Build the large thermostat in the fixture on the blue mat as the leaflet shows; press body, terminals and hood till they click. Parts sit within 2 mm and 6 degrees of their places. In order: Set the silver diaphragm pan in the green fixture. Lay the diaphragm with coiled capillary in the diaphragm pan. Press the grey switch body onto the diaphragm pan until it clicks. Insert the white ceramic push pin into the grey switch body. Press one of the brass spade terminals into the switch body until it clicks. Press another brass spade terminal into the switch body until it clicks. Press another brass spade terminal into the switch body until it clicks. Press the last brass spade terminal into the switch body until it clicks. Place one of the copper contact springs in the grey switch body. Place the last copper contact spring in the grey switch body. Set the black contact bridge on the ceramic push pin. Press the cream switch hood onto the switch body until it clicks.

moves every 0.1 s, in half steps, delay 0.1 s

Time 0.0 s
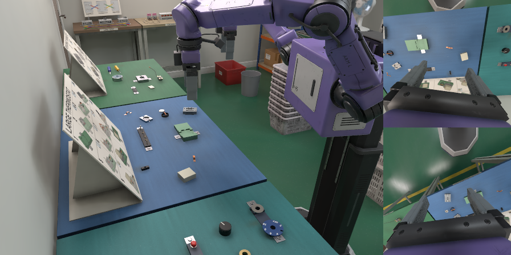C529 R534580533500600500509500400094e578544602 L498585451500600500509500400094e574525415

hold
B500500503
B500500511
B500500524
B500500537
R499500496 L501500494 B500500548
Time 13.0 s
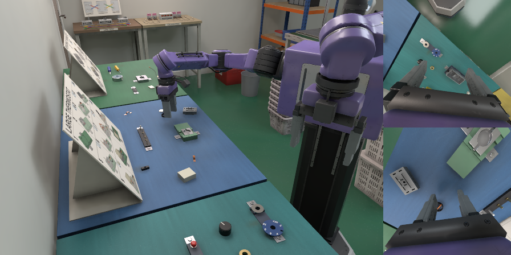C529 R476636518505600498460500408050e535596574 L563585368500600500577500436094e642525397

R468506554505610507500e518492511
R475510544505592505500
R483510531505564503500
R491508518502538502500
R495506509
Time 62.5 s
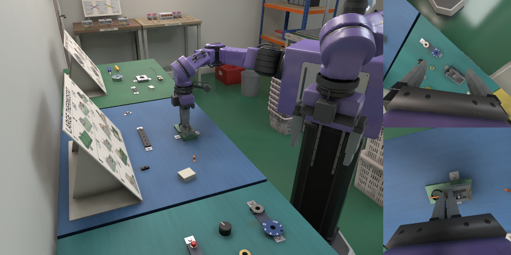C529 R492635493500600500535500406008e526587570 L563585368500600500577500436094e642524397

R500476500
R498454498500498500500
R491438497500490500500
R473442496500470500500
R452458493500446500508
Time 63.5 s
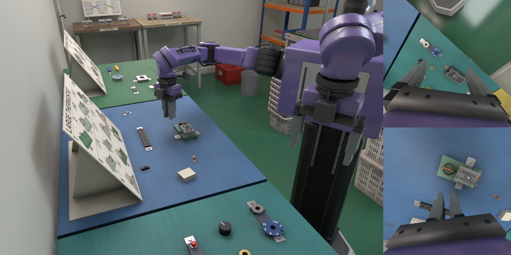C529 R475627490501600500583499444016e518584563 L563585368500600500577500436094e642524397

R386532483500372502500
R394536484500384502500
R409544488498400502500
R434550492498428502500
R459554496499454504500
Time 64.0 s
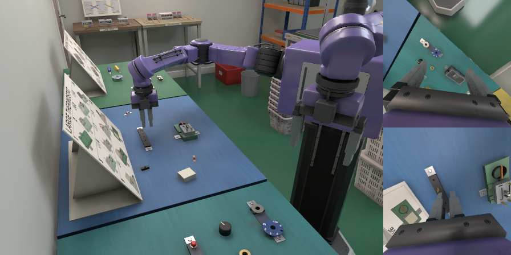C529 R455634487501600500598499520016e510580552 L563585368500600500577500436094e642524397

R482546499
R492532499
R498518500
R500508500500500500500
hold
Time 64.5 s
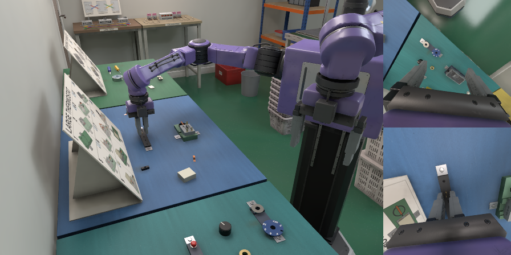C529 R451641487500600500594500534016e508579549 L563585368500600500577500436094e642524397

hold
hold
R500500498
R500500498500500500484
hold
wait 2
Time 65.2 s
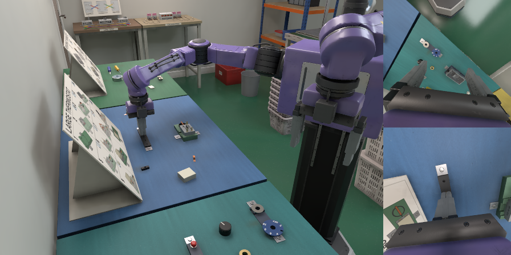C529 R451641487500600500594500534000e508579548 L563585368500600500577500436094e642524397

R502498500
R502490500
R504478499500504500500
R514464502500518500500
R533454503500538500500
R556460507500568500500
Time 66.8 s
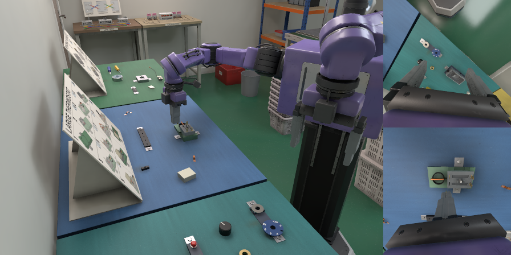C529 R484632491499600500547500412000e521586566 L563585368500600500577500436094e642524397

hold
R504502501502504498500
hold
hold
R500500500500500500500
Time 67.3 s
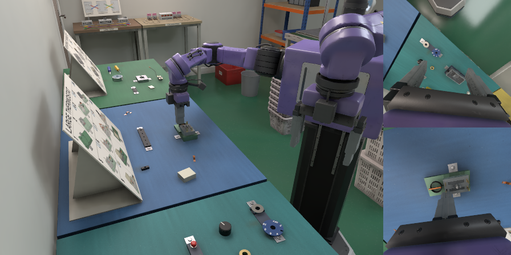C529 R487633491500600500535500406000e522586567 L563585368500600500577500436094e642524397

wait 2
R502504500
R502506498
R502510498
R502510498
hold
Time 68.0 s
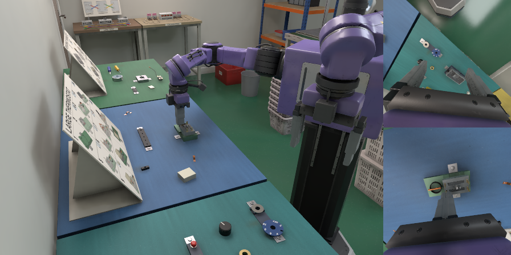C529 R487634491500600500535500406000e522586567 L563585368500600500577500436094e642524397

hold
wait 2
R500504500
R500508500
R500516498
R500520498
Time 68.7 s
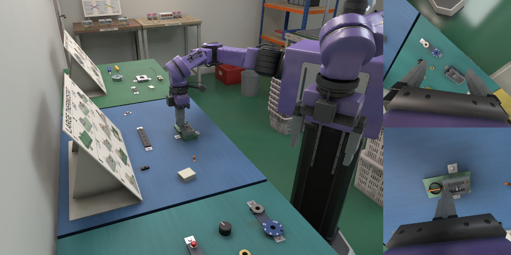C529 R488635491500600500535500406000e522586567 L563585368500600500577500436094e642524397

R502524498
R502530498
R502532498
hold
hold
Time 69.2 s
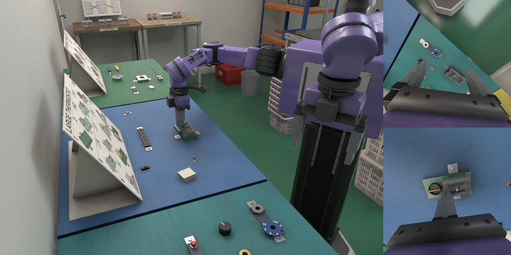C529 R487636491499600500535500406000e522586567 L564585368500600500577500436094e642524397

hold
R500516500
R500504500
R500500500
R500498500498502500510
R500498500498502500509
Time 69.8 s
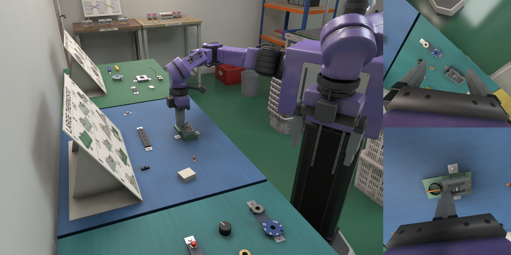C529 R487636491500600501535501406000e522586567 L563585368500600500577500436094e642524397

hold
hold
hold
hold
hold
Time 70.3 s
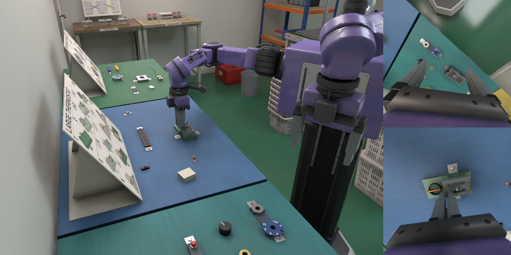C529 R487636491500600500534500406008e523586567 L563585368500600500577500436094e642524397

L500500500
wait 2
R500488500
R500474500500498500500
R501452496500496502500
R502440488499488504500
R509448464497470509500
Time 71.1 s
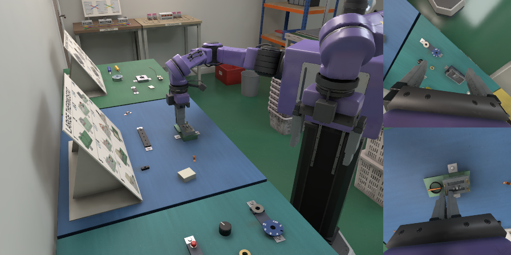C529 R487632491500600500535500406008e523586567 L563585368500600500577500436094e642524397

R514468437492444513512
R523498403487416520500
R529522378479394523500
R535538363473382524500
R540544356469376521500
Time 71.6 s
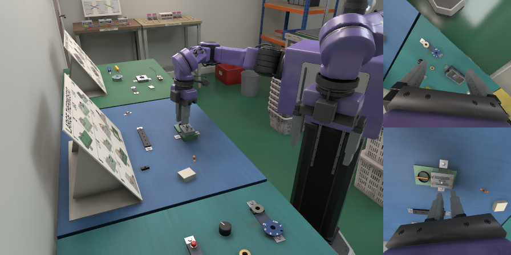C529 R490627478492599492567500426020e518584562 L563585368500600500577500436094e642524397

R543546362466380515500
R541544372467390509500
R531538402473414506500
R522530432480440503500
R513520464486466502500
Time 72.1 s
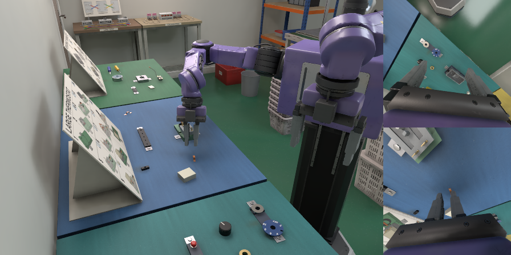C529 R498636453499595468600499494020e511581554 L563585368500600500577500436094e642524397

hold
R503504495
hold
hold
hold
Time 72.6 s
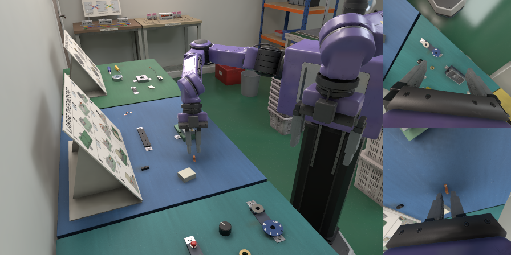C529 R500638448503593462600500509020e510581552 L563585368500600500577500436094e642524397

R500508500
R500516500
R500524500
R502526500
R502520500
hold
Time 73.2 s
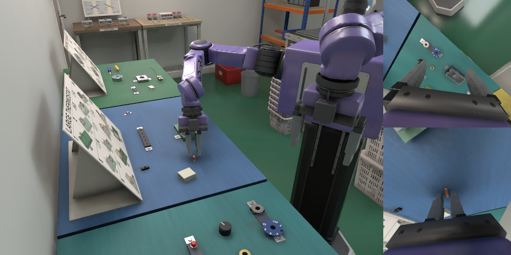C529 R500641448503593462600500509020e510581552 L563585368500600500577500436094e642524397

hold
hold
hold
R500500500502500500487
hold
hold
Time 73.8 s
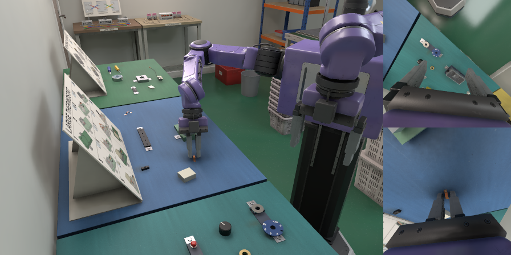C529 R500642448503593462600500509006e509581551 L563585368500600500577500436094e642524397

hold
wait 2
R499490508502498500500
R499480520508496501500
R497460547521490503500
R496442578537484504500
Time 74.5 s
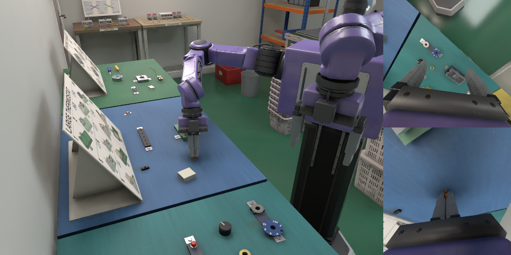C529 R500641449503593464600500509005e510581552 L563585368500600500577500436094e642524397

R493426612552478508500
R491418635564472510500
R486420646567470516500
R485428640565470516500
R487456613553476516500
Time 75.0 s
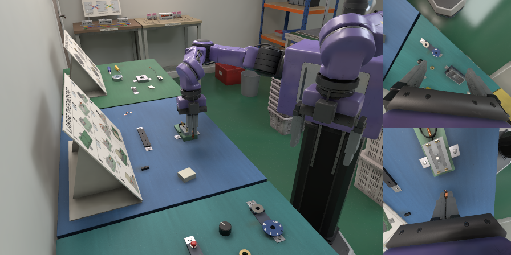C529 R499629469501600495597500523005e511581555 L563585368500600500577500436094e642524397

R489490583540482512500
R493524548526490508500
R495544523
R497544509
R501534504
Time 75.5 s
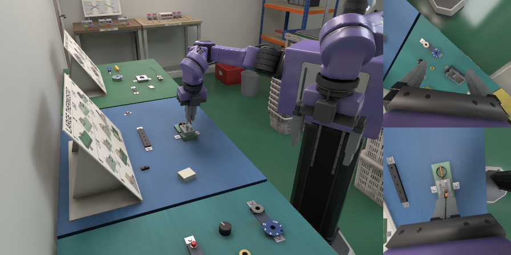C529 R497626485492598520594500534005e513582557 L563585368500600500577500436094e642524397

R500518502
hold
hold
hold
hold
hold
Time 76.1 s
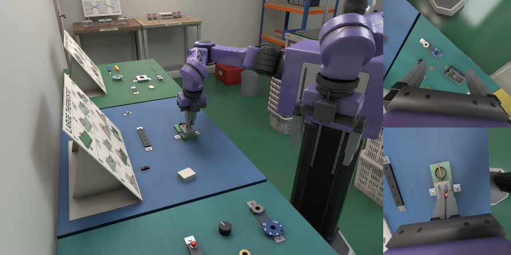C529 R497631486492597521594500535005e513582557 L563585368500600500577500436094e642524397

R500500500
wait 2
R500504502
R501506504
R501508504
R500508502
R500506500
R500504498
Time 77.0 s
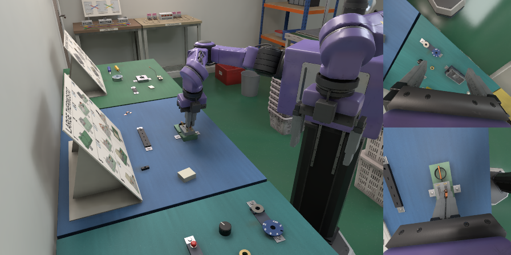C529 R497632486492597521594500534005e513583557 L563585368500600500577500436094e642524397

R501502496
R503502493
hold
hold
hold
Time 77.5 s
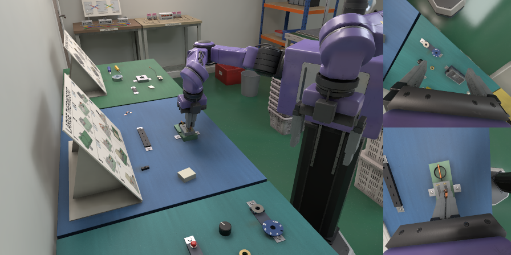C529 R497632486492597522594500535005e513582557 L563585368500600500577500436094e642524397

hold
hold
R502500500500500498504
hold
hold
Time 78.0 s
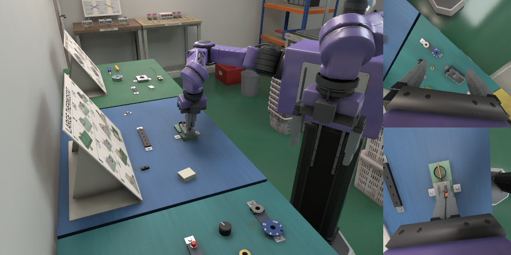C529 R497633486492597522594500535009e513582557 L563585368500600500577500436094e642524397

hold
hold
hold
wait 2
R498490500
R494478503498502500500
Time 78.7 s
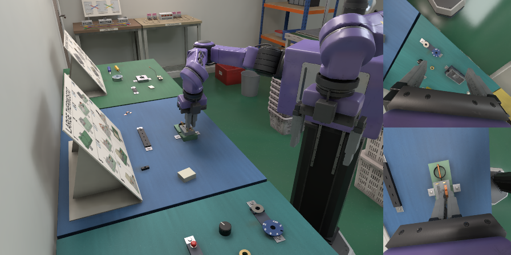C529 R497633485492597522594500535009e513582557 L563585368500600500577500436094e642524397

R480468515494510499500
R461466532490522498511
R430480556481538497500
R403496578475552496500
R381512594469562497500
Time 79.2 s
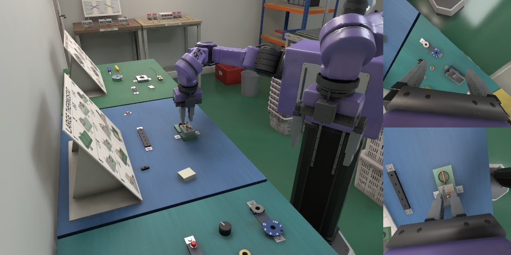C529 R492628489495598517597500526020e516584560 L563585368500600500577500436094e642524397

R370520601465568499500
R364524604464570502500
R363524606464570506500
R361524607465570510500
R359522607468570515500
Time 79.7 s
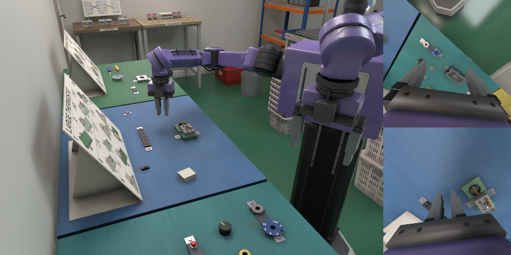C529 R467631508500600495598499482020e525592568 L563585368500600500577500436094e642524397

R355522608468572517500
R357522607471570521500
R366522602475566522500
R382522589479556521500
R413518566486542516500
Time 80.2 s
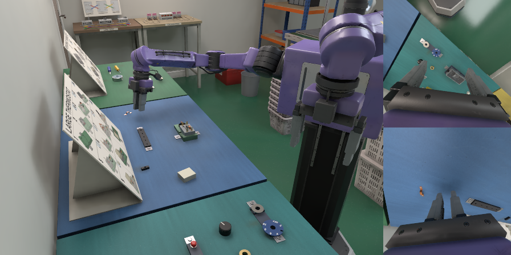C529 R440635528484596477579499439020e526596569 L563585368500600500577500436094e642524397

R444514541492526511500
R471508519497514509500
hold
R496500501
hold
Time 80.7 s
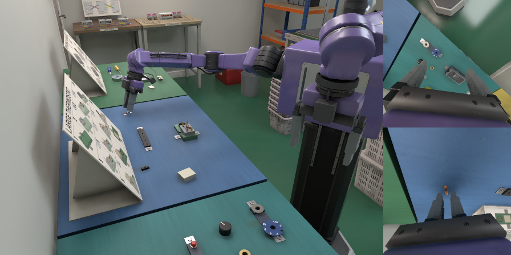C529 R428638537472593475566500425020e525596567 L563585368500600500577500436094e642524397

R500498500500500500500
hold
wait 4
R500508500
R500518498
R500526498500502500500
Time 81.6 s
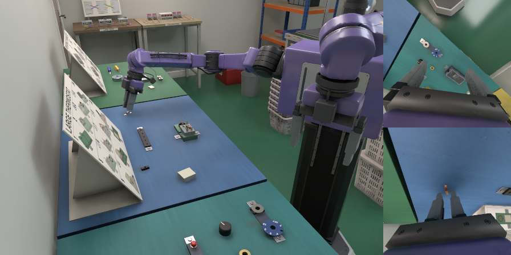C529 R428638537472593475566500425020e525596567 L563585368500600500577500436094e642524397

R498526498
R498518500
R500510500
R500504500
hold
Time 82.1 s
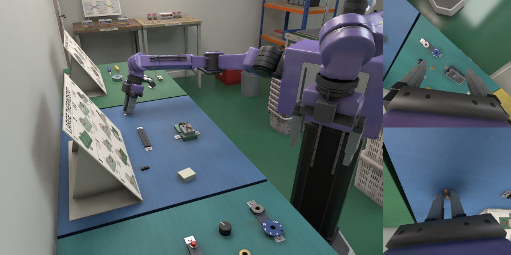C529 R427642537472593476565500424020e525596567 L563585368500600500577500436094e642524397

hold
R500500500500500500486
hold
hold
hold
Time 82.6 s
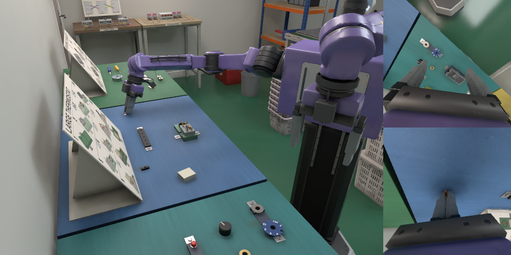C529 R427643537472593476565500424005e525596567 L563585368500600500577500436094e642524397

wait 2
R502488498
R509478493500496498500
R529466477505486495500
R554460457511472490500
R586462430518456485500
R613468409523442480500
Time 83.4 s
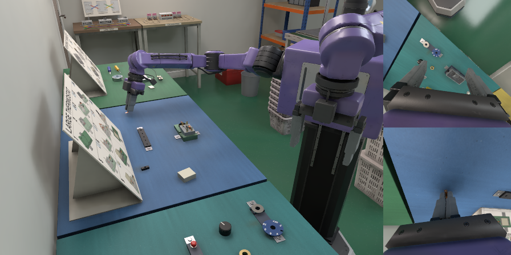C529 R431639534475594476569500428005e526596568 L563585368500600500577500436094e642524397

R632476396529432477500e498492500
R639478391533428479500
R641478389536426482500
R639478389538426486500
R639478389539426490500
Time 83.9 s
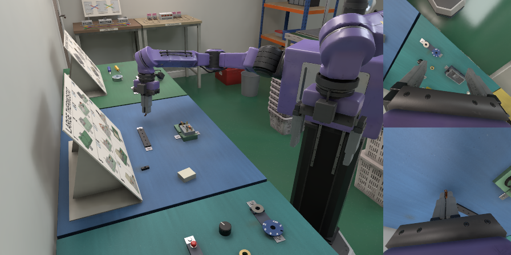C529 R454633515494599488593501463005e526594569 L563585368500600500577500436094e642524397

R637480392539426492500
R635480392540426496500
R627482395538430500500
R611490408533438503500
R590500425527450504500
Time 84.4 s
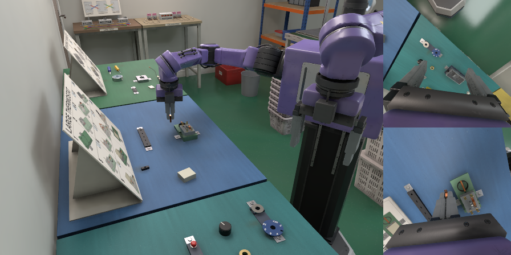C529 R480629494497599513599501512005e518585562 L563585368500600500577500436094e642524397

R559512452516466501500
R532516473510482500500
R513514490504492499500
R506510497
R502504500
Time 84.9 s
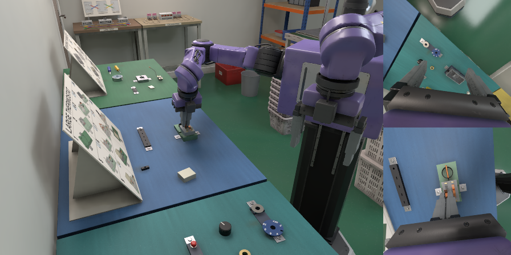C529 R492630484491597524594500534005e511580554 L563585368500600500577500436094e642524397

hold
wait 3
R500502500
R500506502
R500508502500502500500
R500510502
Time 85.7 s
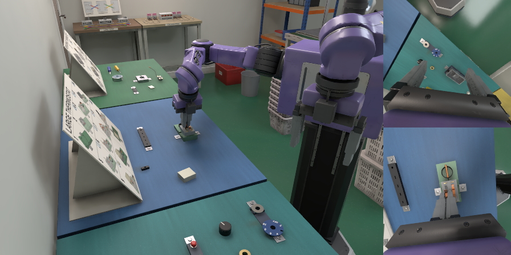C529 R492631484491597524594500535005e511581554 L563585368500600500577500436094e642524397

R500508500
R502506498
R501502496
R503502493
hold
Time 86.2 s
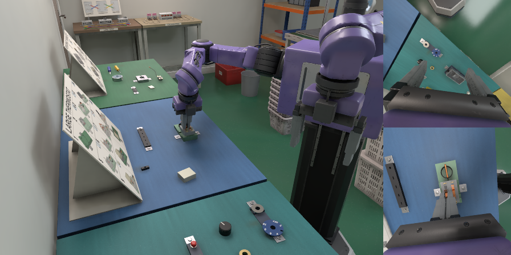C529 R492633484491597525594500534005e511581554 L563585368500600500577500436094e642524397

R501500496
hold
hold
R502500498498500500510
R502500498498500500504
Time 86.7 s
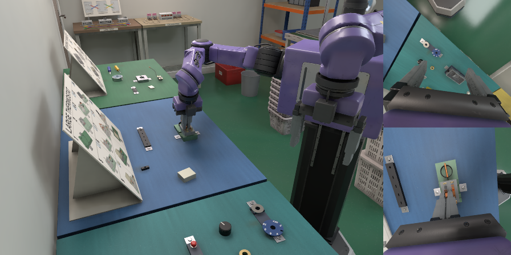C529 R493633484491596525594500534006e510580553 L563585368500600500577500436094e642524397

hold
hold
hold
hold
hold
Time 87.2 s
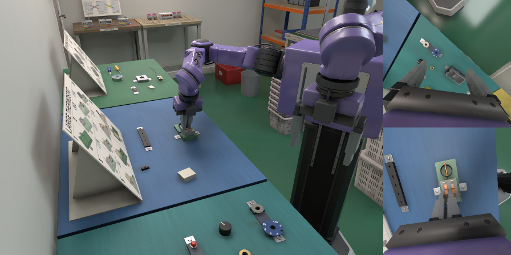C529 R493633484491597524594500534009e511580553 L563585368500600500577500436094e642524397

hold
hold
hold
hold
R500490498
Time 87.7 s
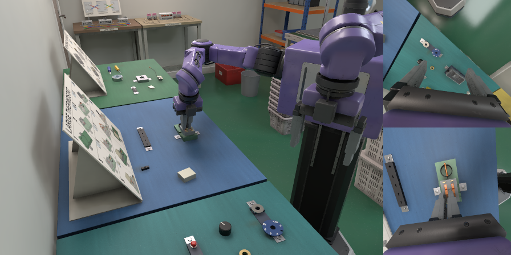C529 R493633484491597524594500534009e511581553 L563585368500600500577500436094e642524397

R497478494
R484470478498498498500
R471470454493496497526
R447486421489494496500
R426504390485492494500
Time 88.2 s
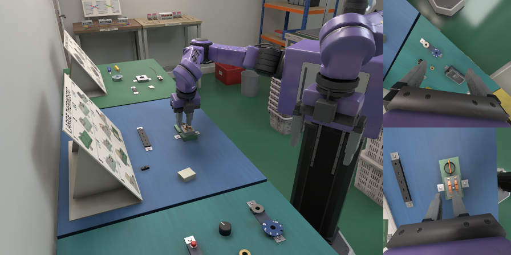C529 R490629480492597522594500535035e509579551 L563585368500600500577500436094e642524397

R411522368481492493500
R402532355479490493500
R400536352477490494500e463490370
R402536351477490494500e471506365
R410536364479490493500
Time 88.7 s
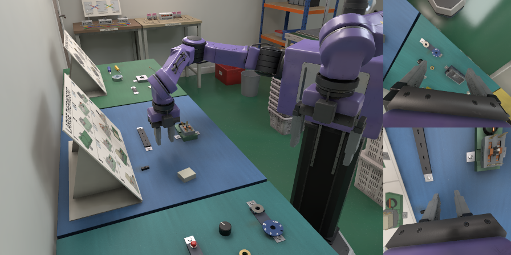C529 R473633454497599511592499540035e501573531 L563585368500600500577500436094e642524397

R423536383481492495500
R444530416485494496500
R466522449
R484512474
R495506491
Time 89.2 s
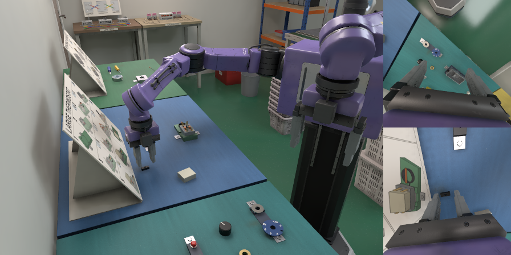C529 R461639435501600501590499544035e499575509 L563585367500600500577500436094e642524397

hold
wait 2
R498508500
R498516500
R498524500
R498526498
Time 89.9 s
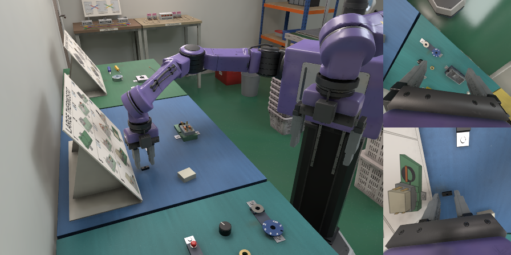C529 R460640434500600500590500544035e499576508 L563585368500600500577500436094e642524397

R498520498
hold
hold
hold
R502500500498498500487
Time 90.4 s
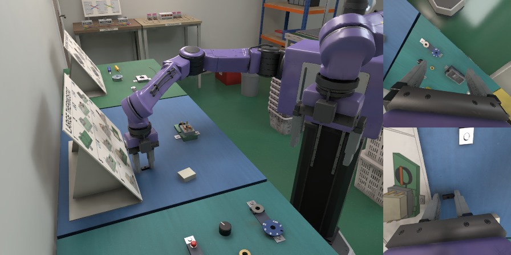C529 R460644434500600500590500544035e499577507 L563585368500600500577500436094e642524397

hold
hold
R500502500500500500500
hold
hold
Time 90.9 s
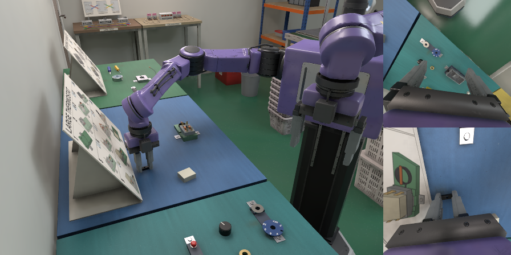C529 R460644434500600500589500545025e499577508 L563585368500600500577500436094e642524397

hold
R503494508
R511484517500502500500
R527470542
R547458570500504500500e502490591
R566452601500506500500
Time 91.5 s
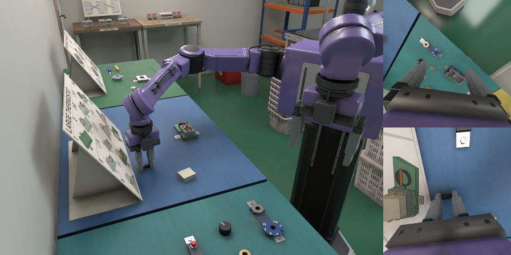C529 R461642436500600500590500544025e499576511 L563585367500600500577500436094e642524397

R582452621500508498500
R587452632500508498500
R592454637502508498500
R594454637502508498500
R594456637502508498500
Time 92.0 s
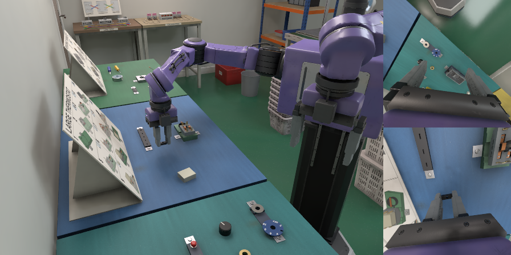C529 R475633458499600499592501540025e503576538 L563585368500600500577500436094e641524397

R589464628502508498500
R579476615502508498500
R558498586
R540518559
R521528531
